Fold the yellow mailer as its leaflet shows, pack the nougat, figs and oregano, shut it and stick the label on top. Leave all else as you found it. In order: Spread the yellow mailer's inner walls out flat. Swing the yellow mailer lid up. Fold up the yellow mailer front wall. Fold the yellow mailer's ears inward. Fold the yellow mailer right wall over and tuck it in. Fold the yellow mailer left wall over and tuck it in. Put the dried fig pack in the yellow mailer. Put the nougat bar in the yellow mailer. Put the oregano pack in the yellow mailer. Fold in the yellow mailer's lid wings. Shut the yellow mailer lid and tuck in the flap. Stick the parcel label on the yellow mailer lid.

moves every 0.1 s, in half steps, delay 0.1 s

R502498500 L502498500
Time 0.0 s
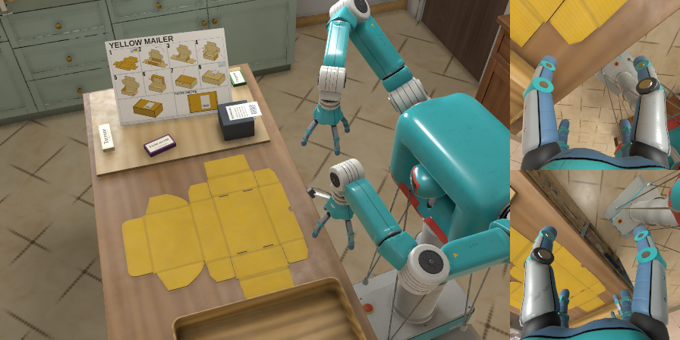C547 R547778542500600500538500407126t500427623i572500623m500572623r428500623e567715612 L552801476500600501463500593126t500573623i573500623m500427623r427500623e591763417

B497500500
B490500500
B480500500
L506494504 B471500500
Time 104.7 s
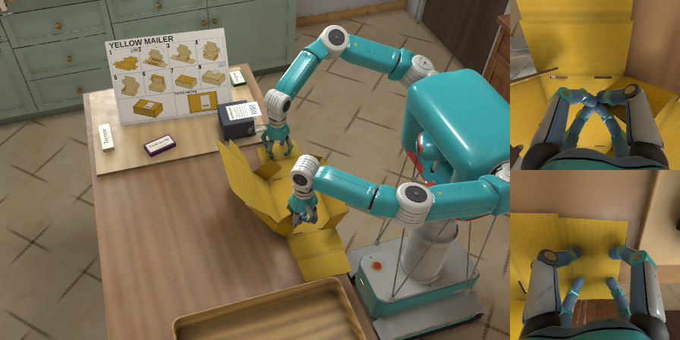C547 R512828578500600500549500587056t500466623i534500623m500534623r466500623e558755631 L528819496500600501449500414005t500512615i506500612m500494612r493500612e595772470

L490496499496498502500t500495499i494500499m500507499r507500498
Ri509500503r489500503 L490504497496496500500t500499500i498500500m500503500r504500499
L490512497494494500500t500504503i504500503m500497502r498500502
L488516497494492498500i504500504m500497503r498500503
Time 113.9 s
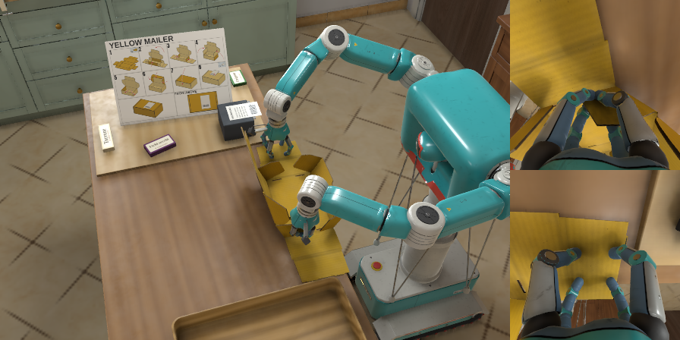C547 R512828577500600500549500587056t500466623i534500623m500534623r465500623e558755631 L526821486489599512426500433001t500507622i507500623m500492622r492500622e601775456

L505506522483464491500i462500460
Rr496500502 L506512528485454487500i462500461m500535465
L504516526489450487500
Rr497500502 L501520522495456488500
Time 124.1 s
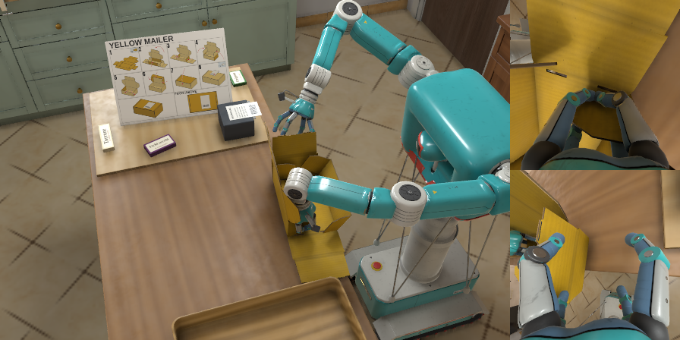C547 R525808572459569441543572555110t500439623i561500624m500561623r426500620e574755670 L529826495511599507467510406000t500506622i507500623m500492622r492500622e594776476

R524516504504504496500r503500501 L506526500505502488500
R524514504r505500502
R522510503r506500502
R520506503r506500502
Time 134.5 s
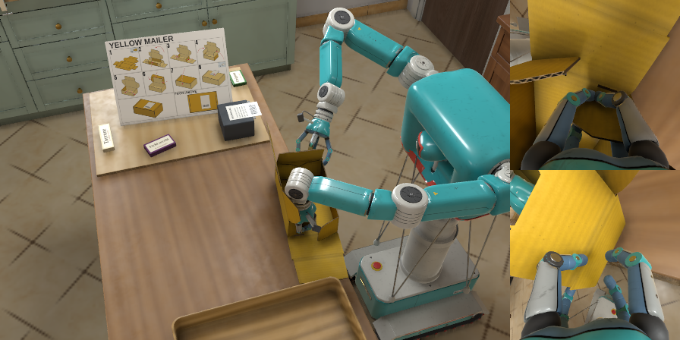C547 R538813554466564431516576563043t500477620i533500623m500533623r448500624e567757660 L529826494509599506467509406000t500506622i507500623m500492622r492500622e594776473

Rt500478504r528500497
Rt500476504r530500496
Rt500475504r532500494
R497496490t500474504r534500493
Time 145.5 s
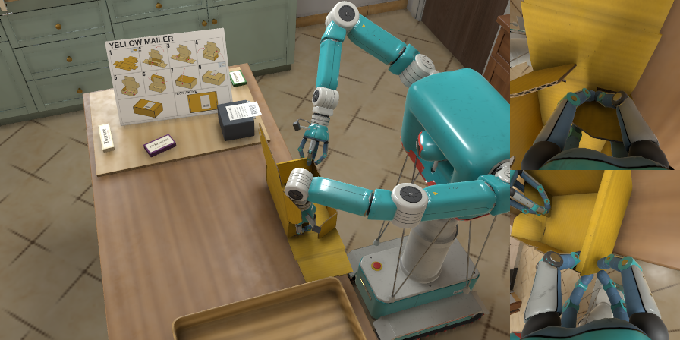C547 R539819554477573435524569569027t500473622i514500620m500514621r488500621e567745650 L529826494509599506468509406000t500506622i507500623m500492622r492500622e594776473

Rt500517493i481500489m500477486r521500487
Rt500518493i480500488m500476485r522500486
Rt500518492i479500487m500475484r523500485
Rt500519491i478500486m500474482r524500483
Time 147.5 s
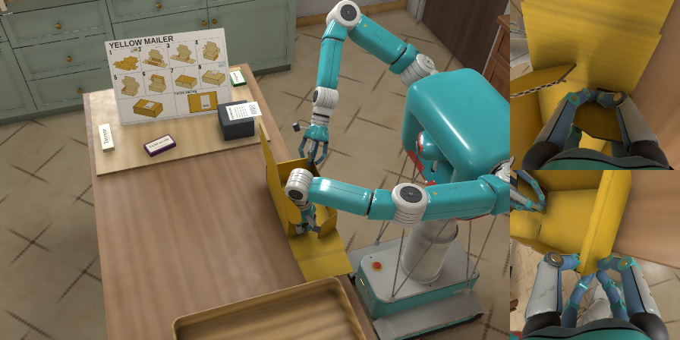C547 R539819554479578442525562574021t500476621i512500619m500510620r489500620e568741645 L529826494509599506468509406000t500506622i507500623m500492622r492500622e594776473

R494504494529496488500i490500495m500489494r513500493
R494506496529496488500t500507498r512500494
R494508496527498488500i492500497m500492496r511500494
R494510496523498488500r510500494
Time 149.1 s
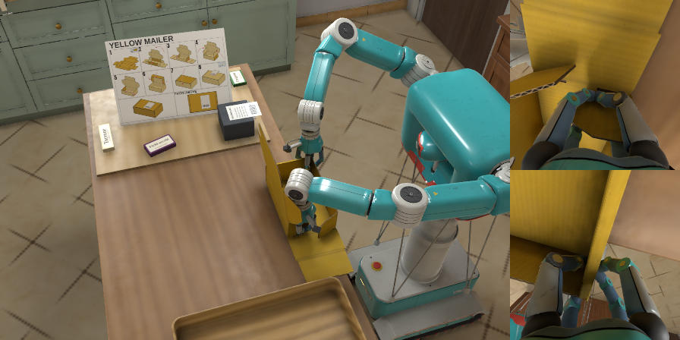C547 R539823554504599487526511596012t500479620i509500618m500505617r492500619e562745624 L529826494509599506468509406000t500506622i507500623m500492622r492500622e594776473

R494508500496500498500t500516491i480500485m500481484r523500481
R494508500496500498500t500521487i474500478m500475477r529500474
R494506498496500498500t500519489
R496502498494502498500r527500477
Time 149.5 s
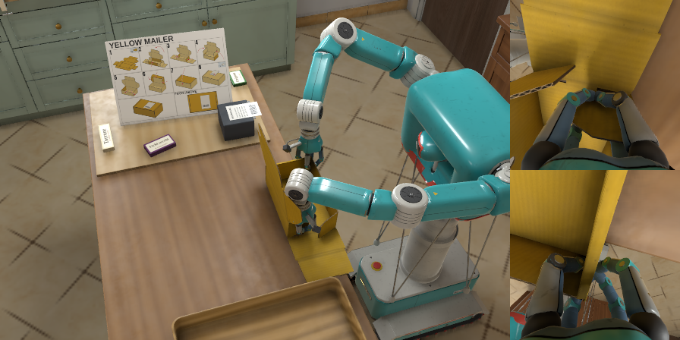C547 R539824554505599485526514596007t500483618i508500617m500503616r494500617e562745626 L529826494509599506468509406000t500506622i507500623m500492622r492500622e594776473

R496502498494502498500
R494500498494500498500i474500478
R494500498494500498500
R496500498494500498500
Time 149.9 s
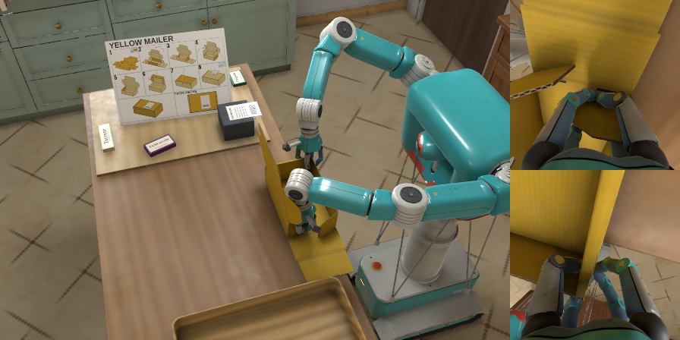C547 R539823554506598481527517595007t500483619i508500617m500503617r494500617e561746628 L529826494510599506468509406000t500506622i507500623m500492622r493500622e594776473

hold
hold
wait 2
Ri474500477r526500478
R496502496502502500500
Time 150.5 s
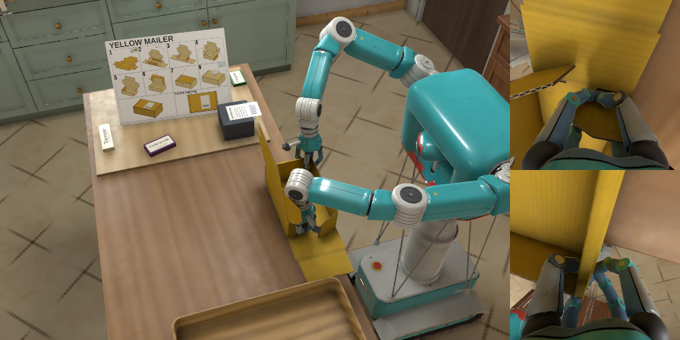C547 R539823554506598480526518595007t500483619i508500617m500503617r494500617e561746629 L529826494509599507468509406000t500506622i507500623m500492622r492500622e594776473

R496504496506502502500
R496506496508500501500
R496508496508500501500t500517490i473500476
R496510496508500501500
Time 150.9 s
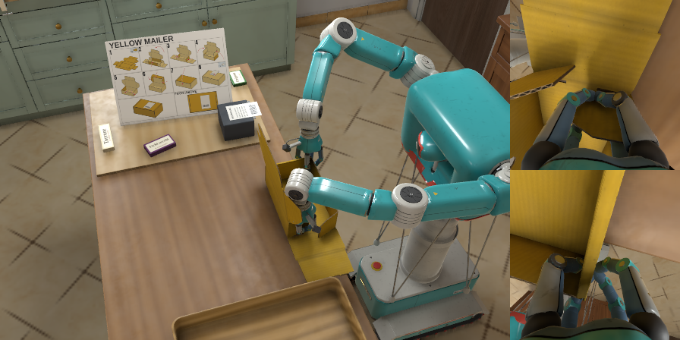C547 R539824554504599486527513596007t500483619i508500617m500503617r494500617e562745625 L529826494509599506468509406000t500506622i507500623m500492622r492500622e594776473

R496512496508500501500
R496514496508500501500
R496516496508500501500i473501475r525501479
Rt500517489i475500479r527500477
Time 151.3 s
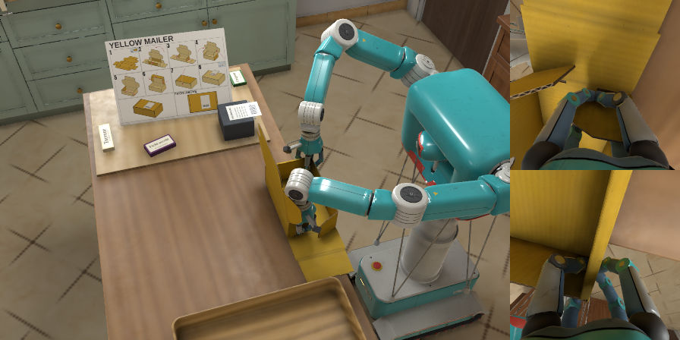C547 R539824554503600492526507596006t500483619i508500617m500503616r494500617e562744622 L529826494509599506468509406000t500506622i507500623m500492622r492500622e594776473

hold
hold
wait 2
R496518496504500500500
R496520496508500501500
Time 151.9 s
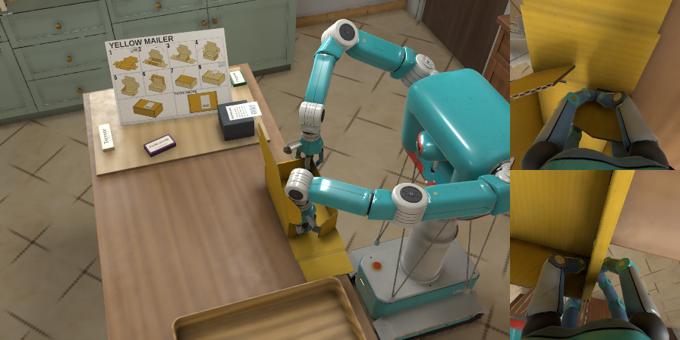C547 R539824554502600493526506596006t500484618i508500617m500503616r494500617e562744621 L529826494509599506468509406000t500506622i507500623m500492622r492500622e594776473

R496522496510500501500
R496524496508502501500
R496526498508502501500
R496528498510500499500
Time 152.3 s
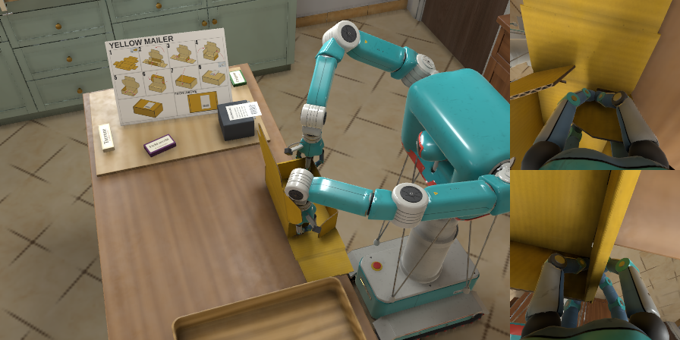C547 R539824554500600498526502596006t500484618i508500617m500503616r494500617e563743619 L529826494509599506468509406000t500506622i507500623m500492622r492500622e594776473

R496530498510500499500
R496532498508500499500e498508474
R496532498506500500500
hold
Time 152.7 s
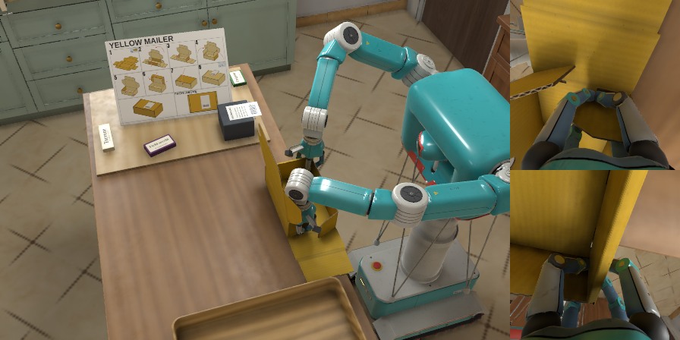C547 R539824554498600503526497596006t500484617i508500616m500503616r494500617e564742615 L529826494509599506468509406000t500506622i507500623m500492622r492500622e594776474

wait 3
R496528498t500511495i481500487m500481485r522500484 L504522506t500476482i467500469m500530473r532500472
R496524498500500496500t500507497i486500491m500486489r517500488 L502518506502502494500t500480486i471500476m500526479r528500478
R496520498498500496500t500504499i489500494m500489493r514500492 L502516504502502496500t500483489i474500481m500522484r525500483
R496516500498500498500t500503500i492500496m500492495r511500494 L500512504t500485491i477500484m500520487r522500486
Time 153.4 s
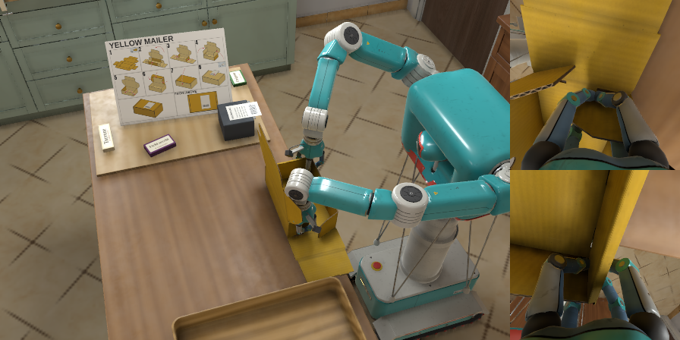C547 R539824554499600503526498597007t500484618i507500616m500504617r493500618e564742615 L529826494509599506468509406001t500506622i507500623m500492622r492500622e594776473

R496512500498500498500t500501500i494500497m500493496r509500495 L500508502502502496500t500486492i479500486m500518488r520500487
R496508500496502498500t500501500i495500498m500495497r508500496 L498506502502500498500t500487492i481500487m500516489r518500488
R498502500496502498500t500500501i496500498r507500496 L498502500t500487493i482500488m500515490r517500489
R498498500i497500499m500496498r507500497 L498500500500500500500t500488493i483500489r517500490
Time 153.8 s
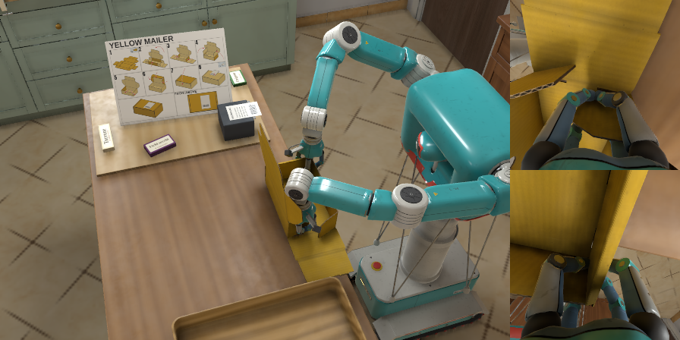C547 R539824554499600500526500597009t500483619i508500617m500505617r493500618e563743617 L529826494509599506469509406001t500507622i507500623m500492622r492500622e594776473

Rt500503500i494500498m500494498r509500496 Lm500514491r516500490
R500498500498500500500 Lt500489494i484500490r516500491
Rm500493497 Lm500513492
R500500500500500498500t500504499r510500496 Lr515500491
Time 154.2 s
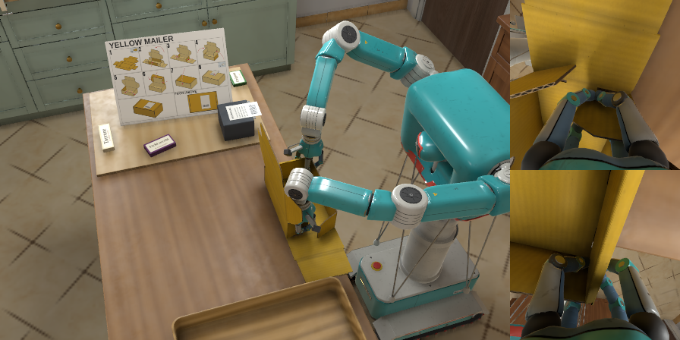C547 R538824554500600499526502596010t500482620i508500619m500505619r493500620e563742618 L529826494509599506469508405002t500507623i507500623m500491622r492500622e594776473

R500502500503496492500t500503500i495500499m500495498r508500497
R500502500505492486500t500503499i494500498m500493497r509500496 Li485500490
R498504500505492482500t500504498i493500497r510500494
R498506500505492480500t500505498i492500496m500491496r512500494
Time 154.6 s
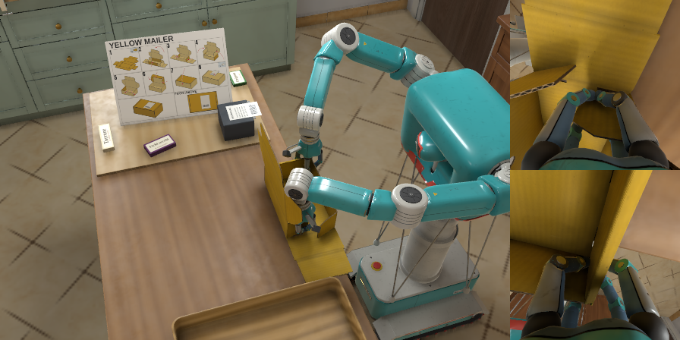C547 R538824554507600501523498597009t500483621i508500619m500505619r493500621e562746616 L529826494509599506469508405002t500507623i507500623m500491622r492500622e594776473

R498506502507492480500
R498506502507490480500
R498506500505490480500t500505498i492500496
R498506500505492482500r510500495
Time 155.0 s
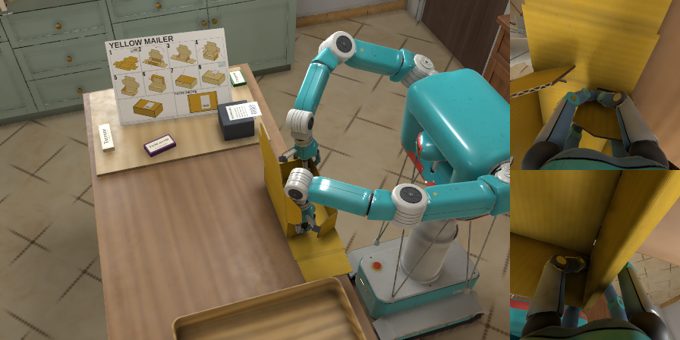C547 R538824554522597506515491598008t500483620i508500619m500504620r494500621e559752612 L529826494509599506469508405002t500507623i507500623m500491622r492500622e594776473

R498508500505492482500m500492495r509500495
R498508500503492482500t500505498
R498508502501496488500
hold
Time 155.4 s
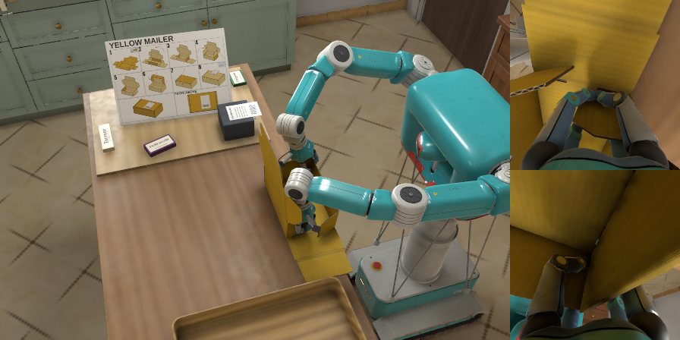C547 R538824554534594509508487599008t500483620i508500619m500504620r494500621e558757609 L529826494509599506469508405002t500507623i507500623m500491622r492500622e594776473

hold
L500500502
hold
L498498500
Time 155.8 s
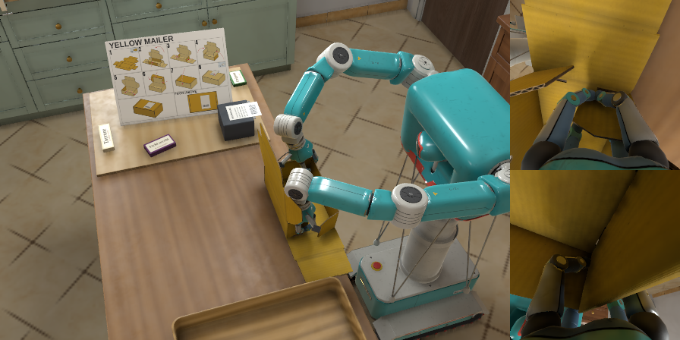C547 R538824554534593509508487599008t500483620i508500619m500504620r494500621e558757609 L529826494509599506469508405002t500507623i507500623m500491622r492500622e594776473

Rr509499495 L498496500
L498498500500498500500
hold
Rt500506497r508499495
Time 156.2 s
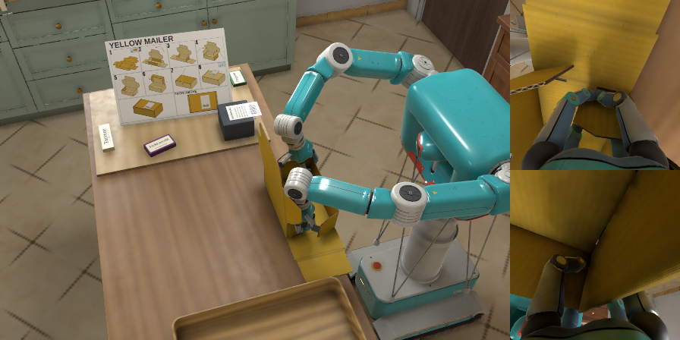C547 R538824554534593509508487599008t500483620i508500619m500504620r494500621e558757609 L528825494509599506470508405002t500507623i507500623m500491622r492500622e594776474

Li485500491m500512492
Rr508499496
R500510502
R500514502
R500516502
R500518502
R500522502t500506498r508499496
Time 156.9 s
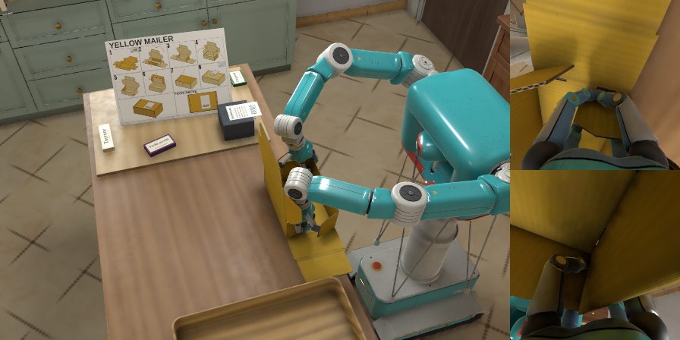C547 R538825554534593509508488599007t500484619i508500619m500504620r494500621e558757609 L528825494508599506470508405002t500507623i507500623m500491622r492500622e594776474

R500524502t500504499r511500493
R500526502
R500528502
R500528502504498498500
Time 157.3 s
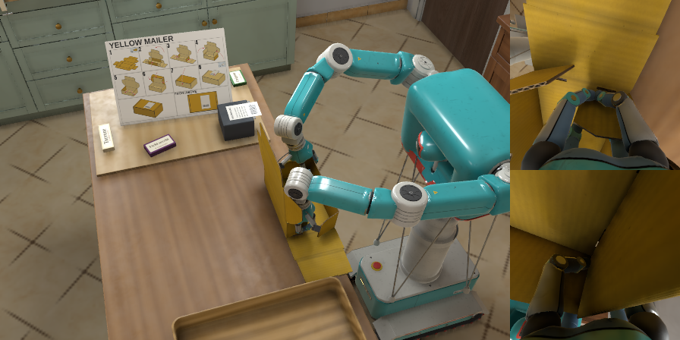C547 R538826554534594509508488599007t500484619i508500619m500504620r494500621e558758609 L528825494508599506470508405002t500507623i507500623m500491622r492500622e594776474

R502528502
R502528502
hold
hold
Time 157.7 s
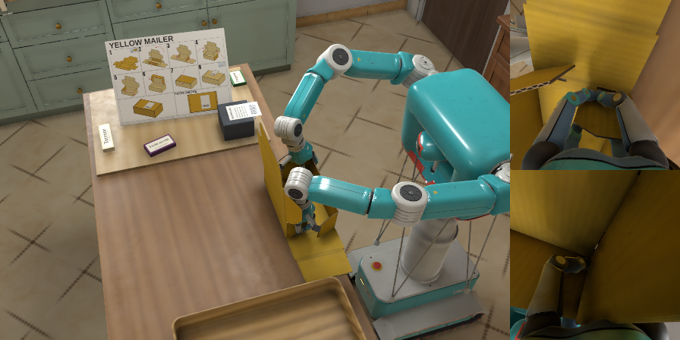C547 R538827554534594509508488599007t500484619i508500619m500504620r493500621e558758608 L528825494508599506470508405002t500507623i507500623m500491622r492500622e594776474

hold
R502528502
R502530502
R502532502
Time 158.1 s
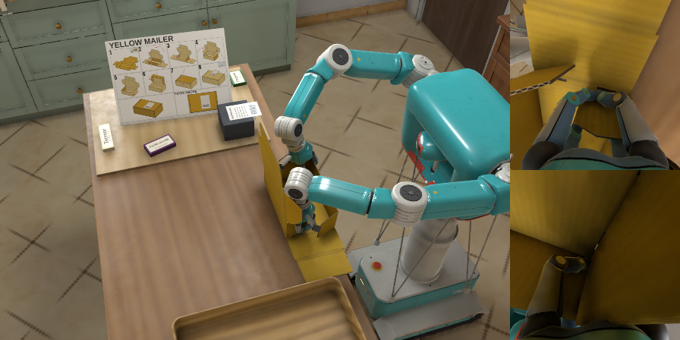C547 R538827554533594509508488599007t500484619i508500619m500504620r493500621e558758609 L528825494508599506470508405002t500507623i507500623m500491622r492500622e594776474

R502534502
R502536502 Lt500488493i486500492m500512493
R502536502
R502538502
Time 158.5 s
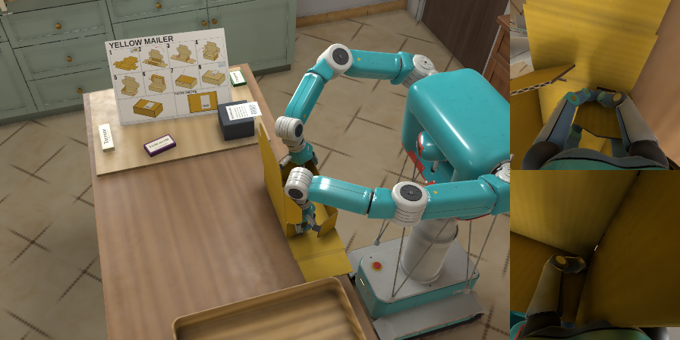C547 R538827554532594508508488599007t500484620i508500619m500504620r493500621e558758609 L529825494508599506470508405002t500507623i507500623m500491622r492500622e594776474

R502540502
hold
hold
hold
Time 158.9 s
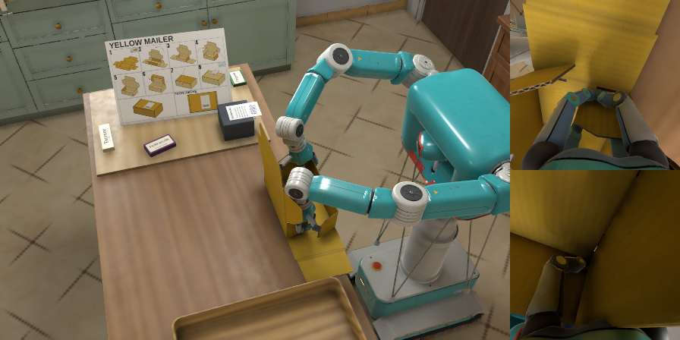C547 R538828554531595508508489599007t500483620i508500619m500504620r493500621e558758609 L529825494508599506470508405002t500507623i507500623m500491622r492500622e594776474

R502538502505500488500
R504538504507500486500
R504538504507500484500
R504538504507500482500
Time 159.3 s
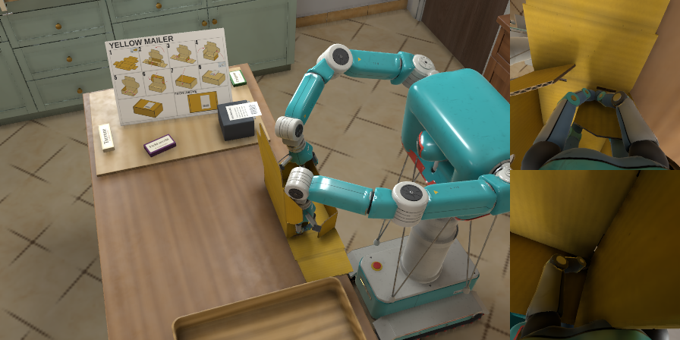C547 R538828554532594508508489599007t500483620i508500619m500504620r493500621e558759609 L529825494508599506470508405002t500507623i507500623m500491622r492500622e594776474

R504540504509500481500
R504540504509500479500
R504540504509500479500
hold
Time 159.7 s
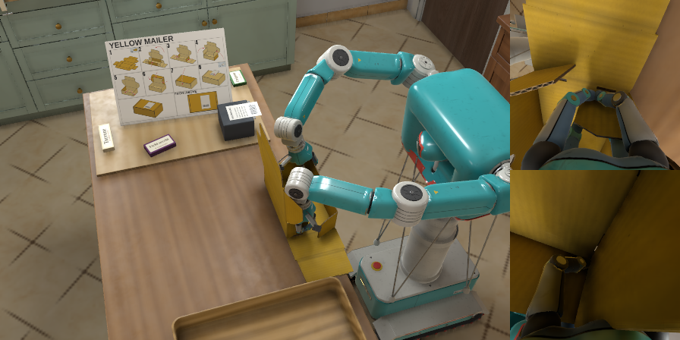C547 R538827554534594508508488599008t500483620i508500620m500504620r493500621e558759608 L529825494508600506470508405002t500507623i507500623m500491622r492500622e594776474

hold
R504536504t500502499i496500498m500496498r506500497
R504532504t500499500i499500500m500499500r501500500
R504530504t500498500i502500500m500501500r499500500
R504528504t500497500i503500500m500503500r497500500
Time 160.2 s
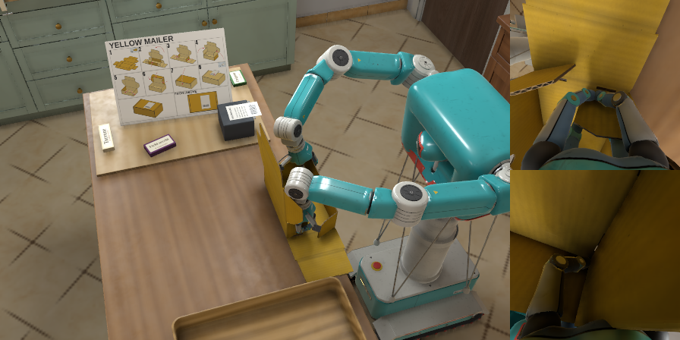C547 R538827554534594509508488599010t500482620i509500620m500505621r492500622e558759608 L529825494508599506470508405002t500507623i507500623m500491622r492500622e594776474

Rt500496500i504500500m500504499r496500499
Rt500490501i513500501m500513501r486500500
Rt500484502i522500502m500522502r480500501
R502526506t500487503i525500503m500521503r482500502
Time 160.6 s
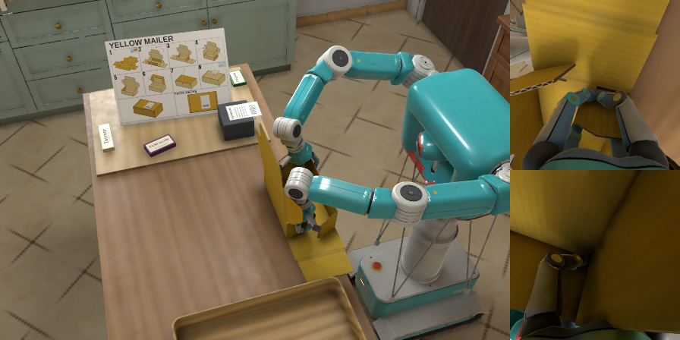C547 R538827553535593509508488599031t500472621i520500621m500516621r481500622e558760608 L529825494508599506470508405002t500507623i507500623m500491622r492500622e594776474

R502520504507500489500t500495501i514500502m500515502r488500501
R502514504506500496500t500502501i504500501m500508501
R500506502504500498500
R500498500502500502500
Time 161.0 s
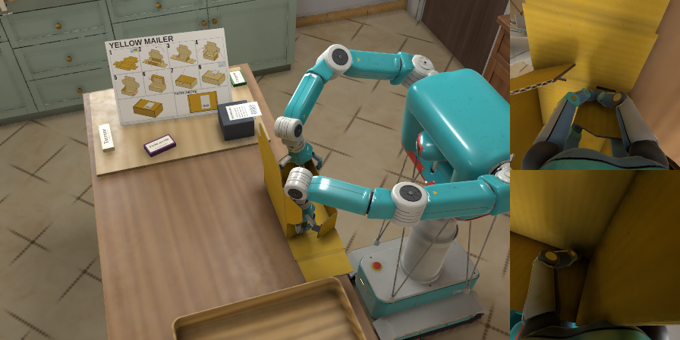C547 R538827553533594508509488599049t500468623i530500622m500530623r469500623e558758609 L528825494509599506470508405002t500507623i507500623m500491622r492500622e594776474

R500492500502500506500i503500501
R500484500501500508500i503500501
R498480498499500508500i501500501e510474503
R498482498497500510500i499500500e506478504
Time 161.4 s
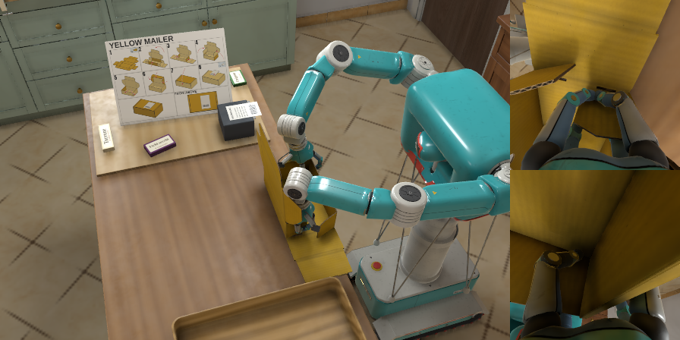C547 R537825553527596508510489599049t500469623i533500623m500531623r469500623e559754610 L528825494509599506470508405002t500507623i507500623m500491622r492500622e594776474

Ri499500500e502490504
Lt500487492m500511493
R502498500
hold
hold
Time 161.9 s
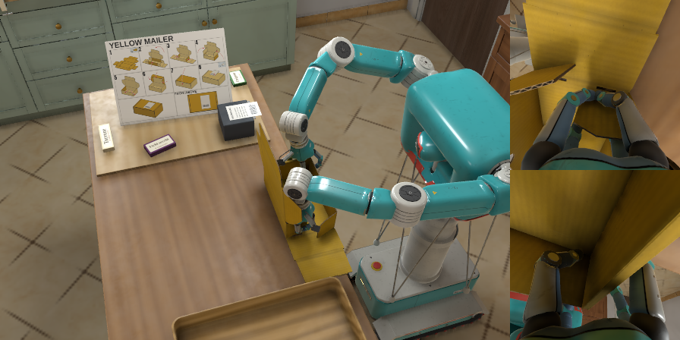C547 R537823553524597507510490599049t500469623i532500623m500531623r469500623e559753610 L528825494509599506470508405002t500506623i507500623m500491622r492500622e594776474

hold
R502498502
R504496504
hold
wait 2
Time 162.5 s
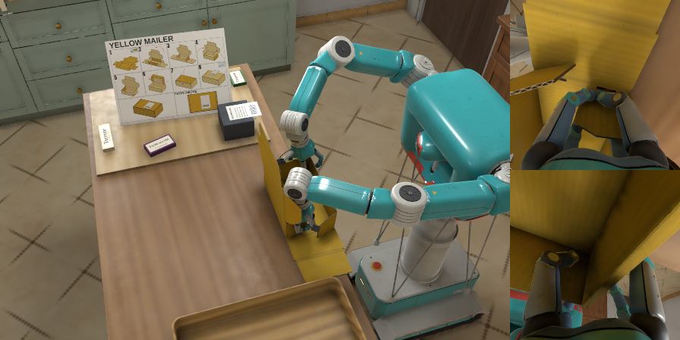C547 R537823553524597507510490599049t500469623i532500623m500531623r469500623e560752611 L528825494509599506470508405002t500506623i507500623m500491622r492500622e594776474

R502460500t500493500i506500500m500507500r493500500 Lt500492495i492500495m500507496r509500495
R502424498500506504500t500491500i508500500m500509500r491500500 Lt500499499i499500499m500501499r502500499
R498424494503532516500t500493500i507500500 Lt500501500i501500500m500499500r499500500
R495442488504562528500m500504500r496500500 Lt500502500i502500500m500498500r498500500
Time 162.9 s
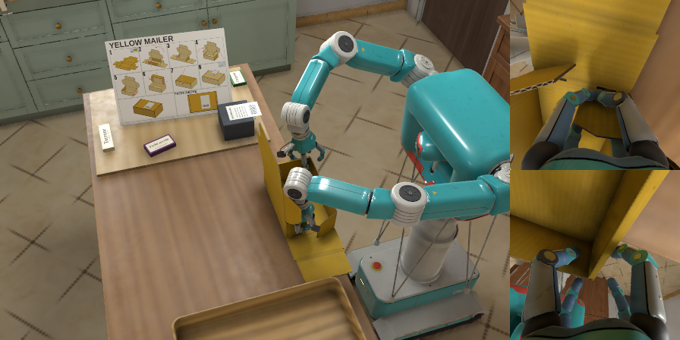C547 R537811552519598505521490597064t500461623i538500623m500538623r462500623e562745612 L528825494509599506470508405004t500508623i509500624m500490622r491500623e594776474

R495460484504578528500 L500500500t500503500i503500500m500497500r497500500
R495474482503582522500e527458486 Lt500507500i508500500m500493500r494500500
R493486480503586514500e522470474 Lt500512500i512500499m500488500r489500500
R493492478503588510500e518482471 L500498500t500512500i509500500m500491501
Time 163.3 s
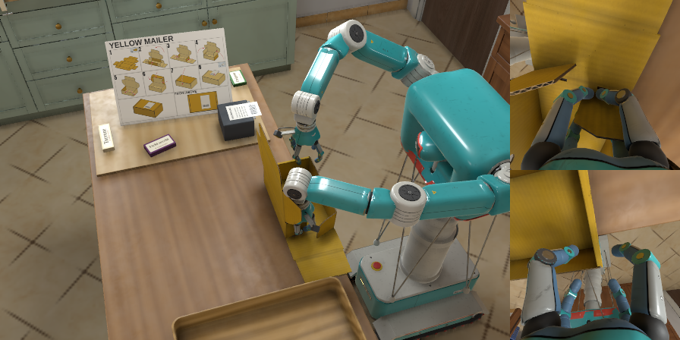C547 R535806548504600502575496566066t500461623i540500623m500539623r460500623e568736610 L528826494509599506470509405018t500515623i515500623m500484622r485500623e594776474

R493496480501590508500e516488469 Lt500506500i505500500m500496501r495500501
R493496480500590506500 Lt500501500
R493496480500590506500 Lt500498500m500501500
R493496478498590506500
